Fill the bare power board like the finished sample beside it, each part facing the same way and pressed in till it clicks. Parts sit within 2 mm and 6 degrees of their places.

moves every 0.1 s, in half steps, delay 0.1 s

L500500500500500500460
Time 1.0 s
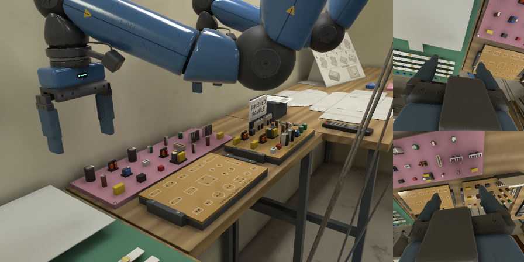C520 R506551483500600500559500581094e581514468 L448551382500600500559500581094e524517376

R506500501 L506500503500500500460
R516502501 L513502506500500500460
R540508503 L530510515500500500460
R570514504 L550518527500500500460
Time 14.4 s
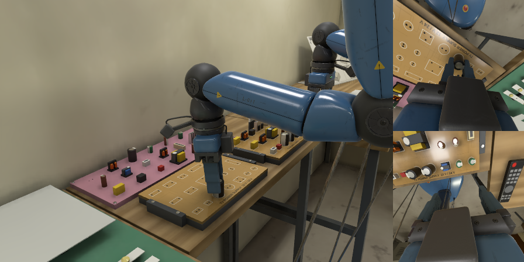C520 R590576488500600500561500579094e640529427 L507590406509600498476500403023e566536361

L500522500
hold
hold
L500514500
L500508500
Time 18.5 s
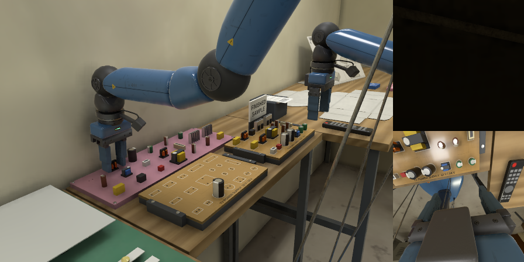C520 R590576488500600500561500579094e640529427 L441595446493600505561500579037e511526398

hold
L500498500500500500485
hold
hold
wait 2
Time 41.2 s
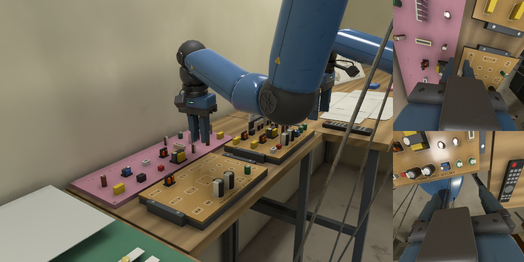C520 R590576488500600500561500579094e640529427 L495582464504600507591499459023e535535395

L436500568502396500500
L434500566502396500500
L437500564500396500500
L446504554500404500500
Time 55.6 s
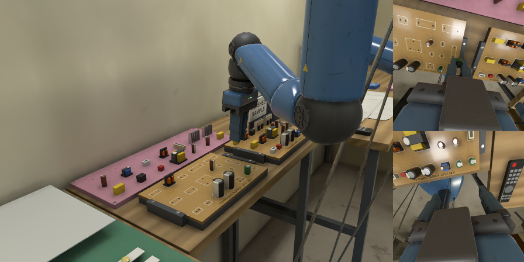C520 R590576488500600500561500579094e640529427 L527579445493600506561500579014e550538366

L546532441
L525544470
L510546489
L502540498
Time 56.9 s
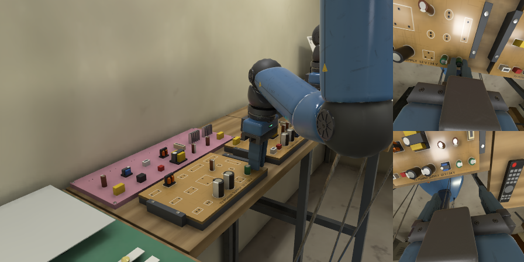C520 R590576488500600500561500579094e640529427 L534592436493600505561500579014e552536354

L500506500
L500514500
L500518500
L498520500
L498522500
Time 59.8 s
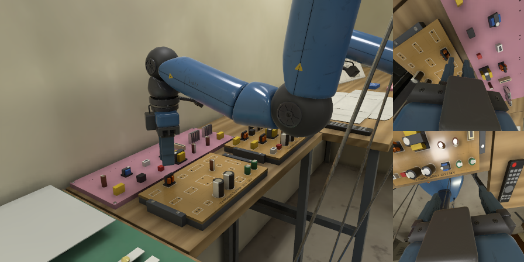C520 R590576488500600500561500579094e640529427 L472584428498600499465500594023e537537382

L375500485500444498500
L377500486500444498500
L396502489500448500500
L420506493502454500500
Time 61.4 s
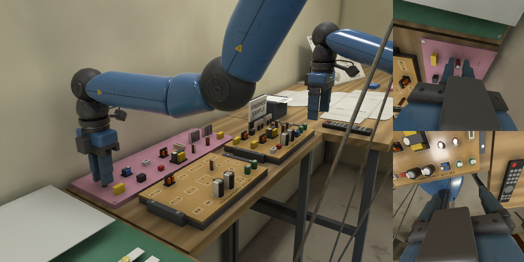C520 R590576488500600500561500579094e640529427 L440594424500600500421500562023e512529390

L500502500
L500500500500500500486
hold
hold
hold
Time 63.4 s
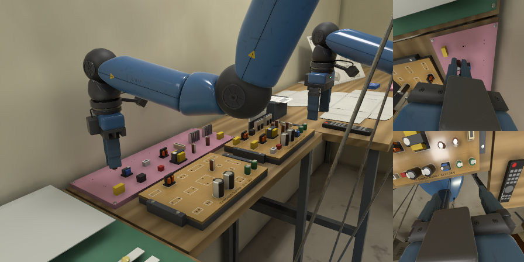C520 R590576488500600500561500579094e640529427 L452581425499600500470500595011e524534387

L594494510498606500500
L594502510500606498500
L592502507500606498500
L592500507500606498500
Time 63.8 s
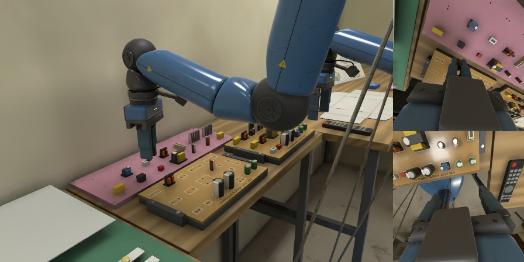C520 R590576488500600500561500579094e640529427 L473579427500600500549500587011e539537381

L592500509500606500500
L592500509500606500500
L592502507500606498500
L592506507500606498500
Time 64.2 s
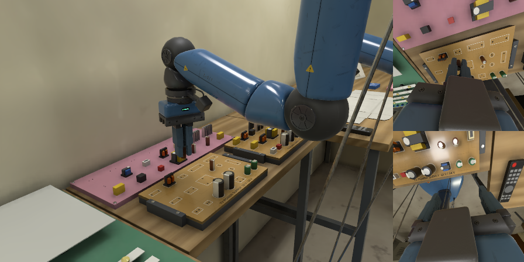C520 R590576488500600500561500579094e640529427 L494579429499600500597501523011e550538372

L588514509500604500500
L570528508500594500500
L550540504500578498500
L528540503500546498500
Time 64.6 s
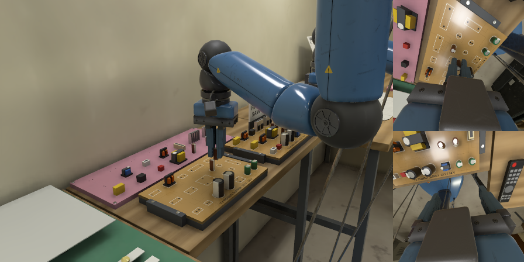C520 R590576488500600500561500579094e640529427 L511584431499600500587500450011e554538364

L510534502500516498500
L500524500
L498514500
L500508500
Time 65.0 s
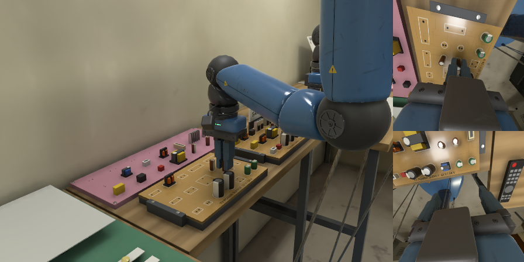C520 R590576488500600500561500579094e640529427 L514590431501600500579499439011e555537363

hold
hold
L500504500500500500500
hold
hold
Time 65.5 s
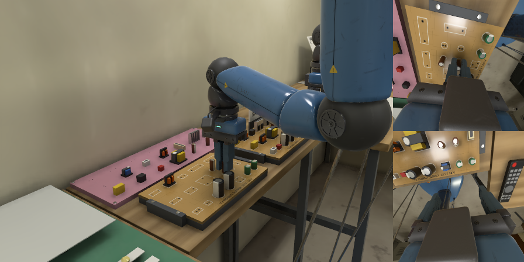C520 R590576488500600500561500579094e640529427 L514591431500600500579500439011e555537363

L500500500
L500498500
hold
L500500500
L500502500
L500504500
hold
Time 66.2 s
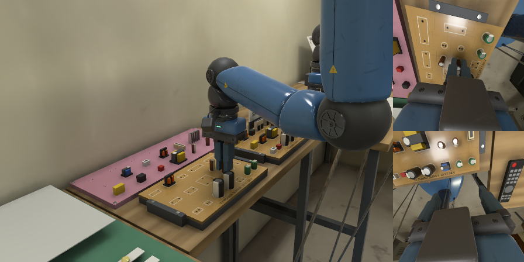C520 R590576488500600500561500579094e640529427 L514591431500600500579500439011e555537363

hold
L500502500
L500500500
L502500502
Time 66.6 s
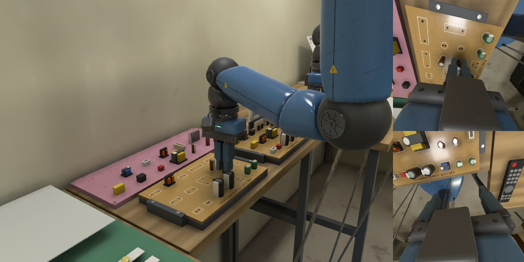C520 R590576488500600500561500579094e640529427 L514591431500600500579500439011e555538363

hold
L500500502
L498500502
L498500500
L496500499
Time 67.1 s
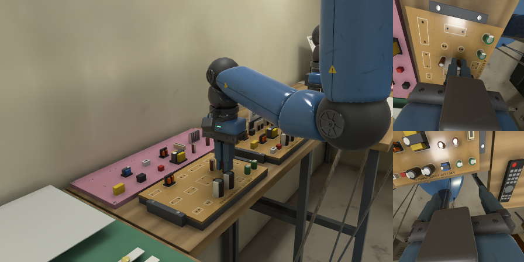C520 R590576488500600500561500579094e640529427 L514591431500600500579499439011e555538363

L498500498
L498500498
L501500496
L503500496
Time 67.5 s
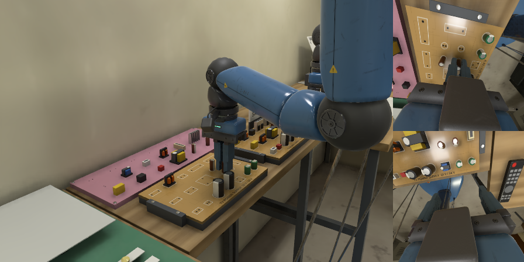C520 R590576488500600500561500579094e640529427 L514591431500600500579500439011e555537363

L502502498
L502502500
L502502502
L500504502
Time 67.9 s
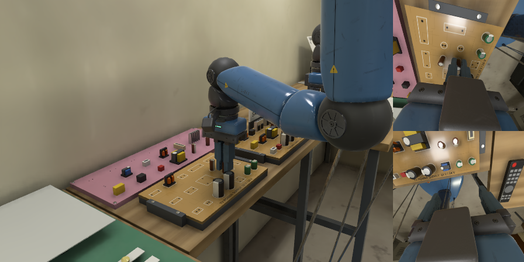C520 R590576488500600500561500579094e640529427 L514591431500600500579500439011e555537363

hold
hold
L500502502
L500500502
hold
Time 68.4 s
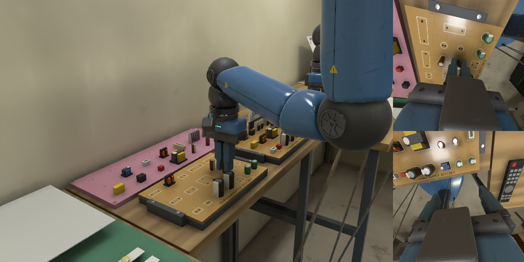C520 R590576488500600500561500579094e640529427 L514591431500600500579500439011e555538363

L501500504
hold
L499500504
L498500502
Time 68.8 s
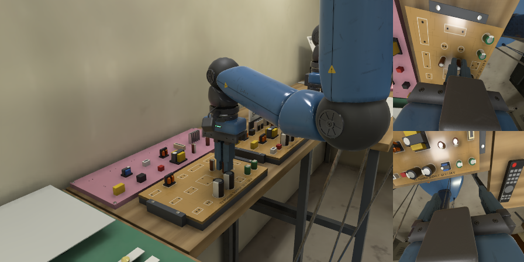C520 R590576488500600500561500579094e640529427 L514591431500600499579500439011e555538363

L496500501
L496500499
L496500497
hold
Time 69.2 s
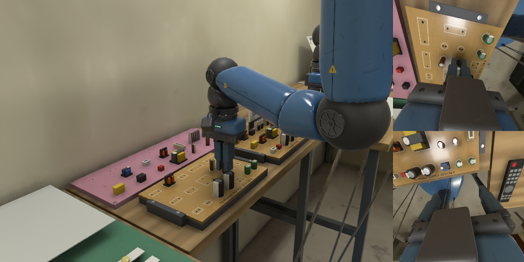C520 R590576488500600500561500579094e640529427 L514591431501600500579499439011e555538363

L499500496
L501500496
L503502496
L504502499
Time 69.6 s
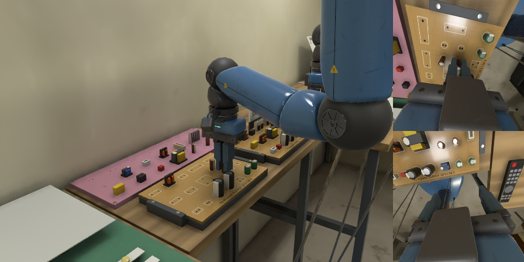C520 R590576488500600500561500579094e640529427 L513591431500600500579500439011e555537363

hold
L504502501
L504502503
L500502502
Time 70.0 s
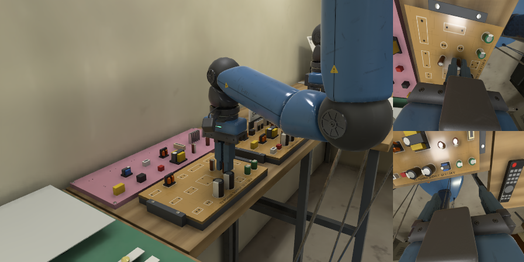C520 R590576488500600500561500579094e640529427 L514591431500600500579500439011e555537362

L498504502
hold
hold
L498500502
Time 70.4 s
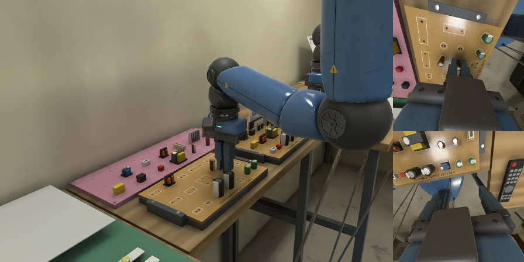C520 R590576488500600500561500579094e640529427 L514591431500600500579500439011e555537363

L498498502
hold
L500496500
hold
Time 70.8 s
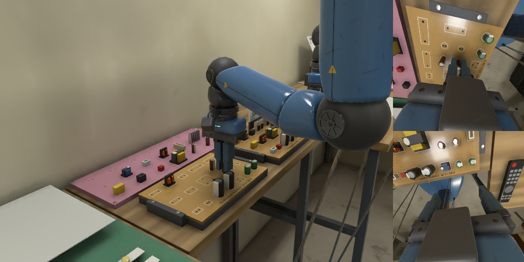C520 R590576488500600500561500579094e640529427 L514590431500600500579500439011e555538363

hold
hold
L500502500
hold
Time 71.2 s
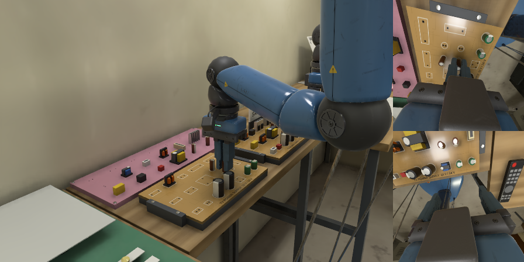C520 R590576488500600500561500579094e640529427 L514590431500600500579500439011e555538363

L500502500
L500504498
L500504500
L500504500
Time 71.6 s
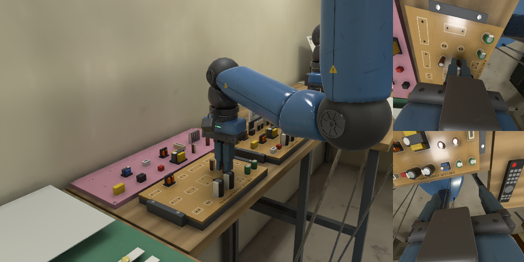C520 R590576488500600500561500579094e640529427 L514591431500600500579500439011e555537363

hold
hold
hold
L500506500
L500514500
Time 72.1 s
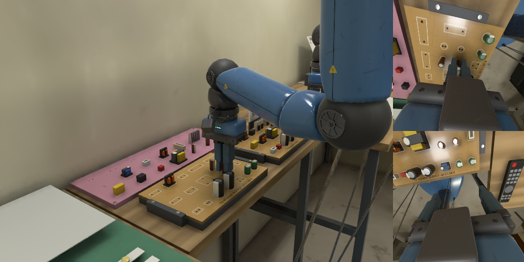C520 R590576488500600500561500579094e640529427 L514592431500600500579500439011e555537363

L500518498
L500520498
hold
hold
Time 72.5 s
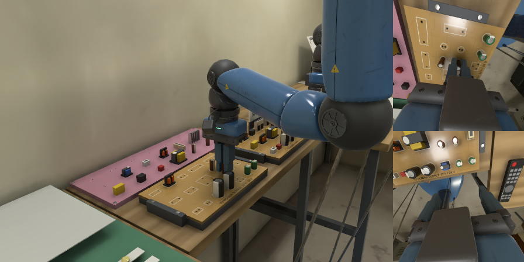C520 R591576488500600500561500579094e640529427 L514592431500600500579500439011e555537363

hold
hold
L500514498
L500506498
L500502498
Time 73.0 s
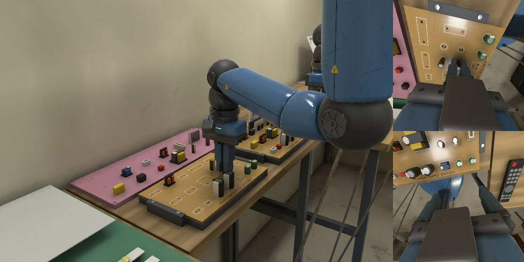C520 R590576488500600500561500579094e640529427 L514592431500600500579500439011e555538363

L500498498500500500510
L500498500500500500509
hold
hold
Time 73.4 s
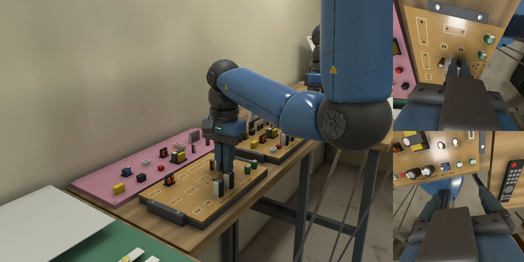C520 R590576488500600500561500579094e640529427 L514592431500600500579500439020e555538363

L500496500500500500508
L500486500
L498474500
L488464500
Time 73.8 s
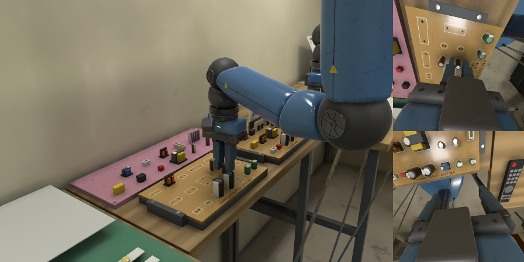C520 R590576488500600500561500579094e640529427 L514589431500600500579500439028e555537363

L471460503
L438474508
L407490511
L391498512
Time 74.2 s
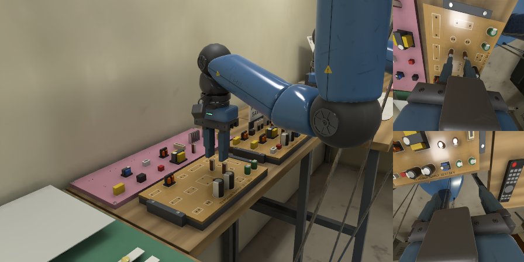C520 R590576488500600500561500579094e640529427 L503583432500600500579500439029e550538371

L384500513
L382500513
L380500512
L382500513
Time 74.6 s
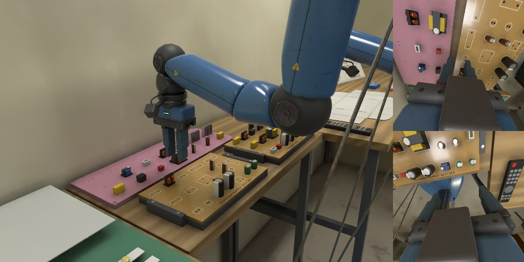C520 R590576488500600500561500579094e640529427 L478583435501600500579499439029e535537385

L386500513
L401510512
L423522510
L459528505
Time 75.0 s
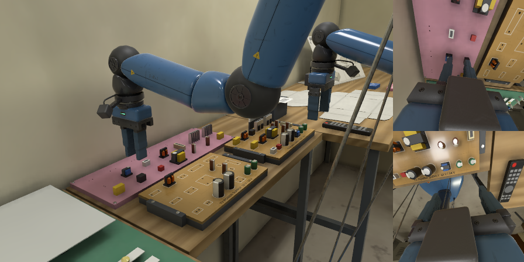C520 R590576488500600500561500579094e640529427 L454584437501600500579499439029e518531393

L488524502
L500514500
L502504500
hold
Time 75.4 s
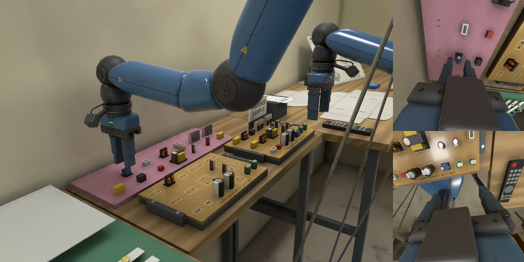C520 R590576488500600500561500579094e640529427 L451588438500600500579500439029e517530394

hold
hold
hold
L500512500
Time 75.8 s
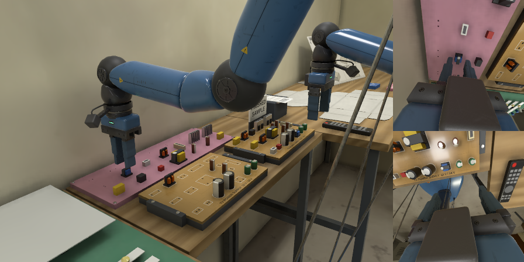C520 R590576488500600500561500579094e640529427 L451589438500600500579500439029e517530394

L500522500
L500524500
L500522500
L500514500
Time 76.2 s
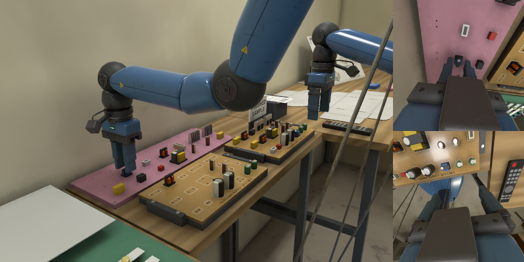C520 R590576488500600500561500579094e640529427 L451593438500600500579500439029e517530394

L500508500
hold
hold
L500498500500500500485
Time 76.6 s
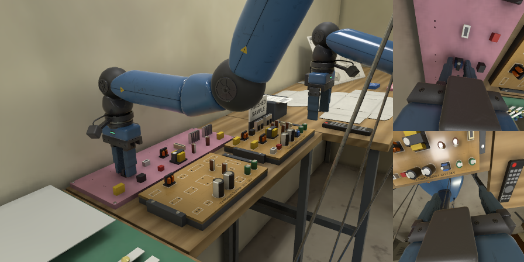C520 R590576488500600500561500579094e640529427 L451595438500600500579500439029e517530394

hold
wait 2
L500500500500500500495
hold
hold
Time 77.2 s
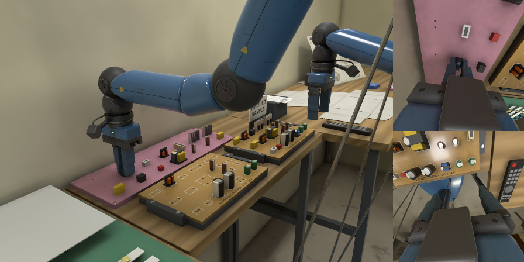C520 R590576488500600500561500579094e640529427 L451595438500600500579500439017e517530394

L502486500500498500500
L506468499500488500490
L525452494500458500500
L548444490500428500500
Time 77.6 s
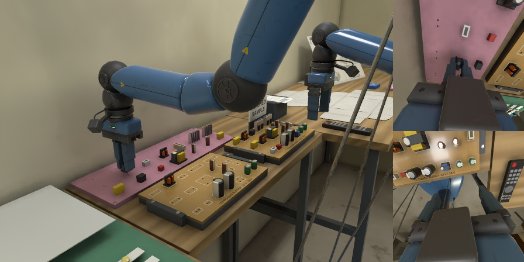C520 R590576488500600500561500579094e640529427 L453588437500600500587500451017e520531393

L569448485500408500500
L584460482500398498500
L590478481500394498500
L590494481498394498500
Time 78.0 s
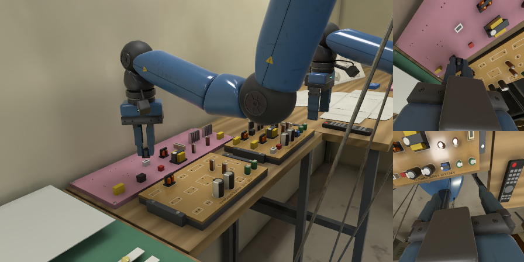C520 R590576488500600500561500579094e640529427 L470579434499600501597500524017e533536386

L590500481498392498500
L588500482500394500500
L586500482500396500500
L586500480500398498500
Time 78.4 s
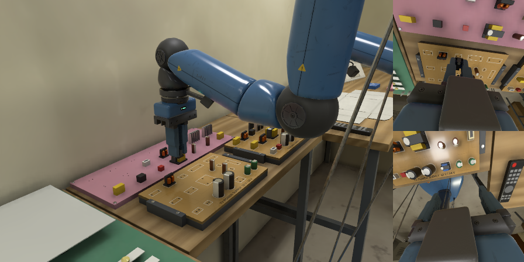C520 R590576488500600500561500579094e640529427 L490579430499600500549501587017e546538375

L584500482500400498500
L580502483500402498500
L578504483500404500500
L578508485500406500500
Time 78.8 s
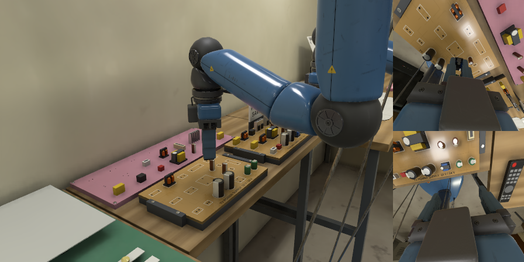C520 R590576488500600500561500579094e640529427 L508580426500600499476501597017e556538364

L571518486502410498500
L557532487502414498500
L538540490500434500500
L519540497500466500500
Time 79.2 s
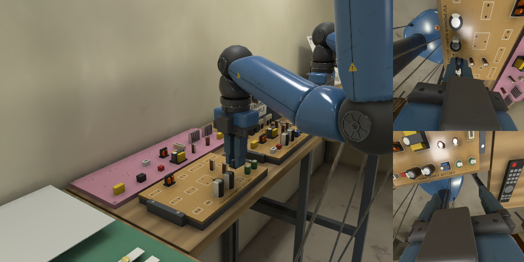C520 R590576488500600500561500579094e640529427 L521586423500600500424500565017e560535353

L504530501500488500500
L500516500
L500506500
L500504500
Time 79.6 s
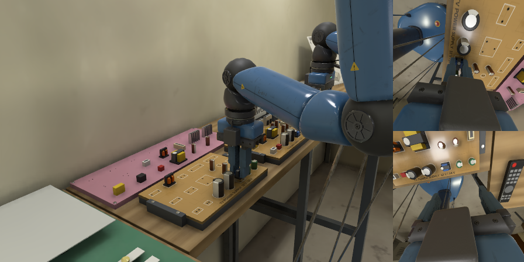C520 R590576488500600500561500579094e640529427 L522591423500600500421500561017e560535352

L500504500
L500504500
hold
hold
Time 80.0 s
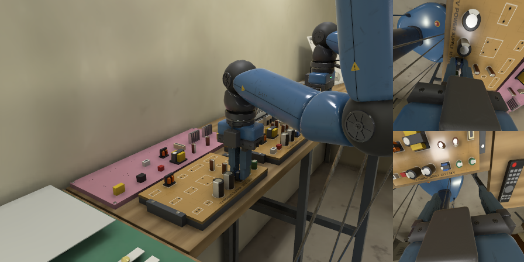C520 R590576488500600500561500579094e640529427 L522592423500600500421500561017e560535352

L500500500
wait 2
L500508500
L500516500
L500518500
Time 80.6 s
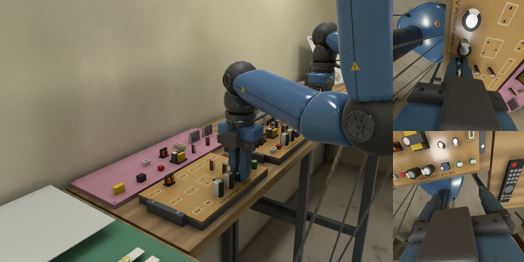C520 R590576488500600500561500579094e640529427 L522592423500600500421500561017e560535353

L500520500
hold
L500522500
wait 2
L500514500
L500508500
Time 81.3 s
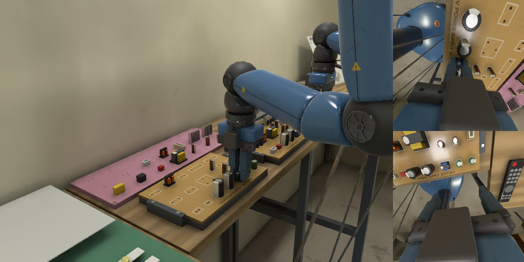C520 R591576488500600500561500579094e640529427 L522592423500600500421500561017e560535353

L500502500
L500498500500500498510
L500498500500500500508
hold
